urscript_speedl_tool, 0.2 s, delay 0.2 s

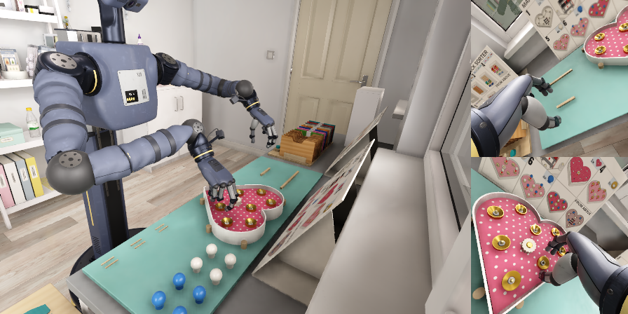R -19 423 662, 0 100 0, 79 0 -61, 47, tips 15 15 125, 24 77 126, 6 77 126, -10 40 60, -22 40 55. L 123 346 994, 0 100 0, -84 0 54, 56, tips 15 -11 124, 24 -82 126, 6 -82 125, -10 -40 66, -22 -39 59. Base. Camera 489, 2 39 92, 100 -6 0

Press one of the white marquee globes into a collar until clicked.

speedl(in_tool([-0.132, 0.142, -0.015, -0.01, 0.00, -0.04]), a=5) # right
rq_move(125) # right
set_thumb([0.000, 0.000, 0.000]) # right
set_index([0.000, 0.000, 0.000]) # right
set_middle([0.000, 0.000, 0.000]) # right
set_ring([0.000, 0.000, 0.005]) # right
set_little([0.000, -0.003, 0.006]) # right
speedl(in_tool([0.000, 0.000, 0.000, 0.00, 0.00, 0.00]), a=5) # left
rq_move(107) # left
set_thumb([0.000, 0.000, 0.000]) # left
set_index([0.000, 0.000, 0.000]) # left
set_middle([0.000, 0.000, 0.000]) # left
set_ring([0.000, 0.000, 0.000]) # left
set_little([0.000, 0.000, 0.000]) # left
set_base([0.000, 0.000, 0.00])
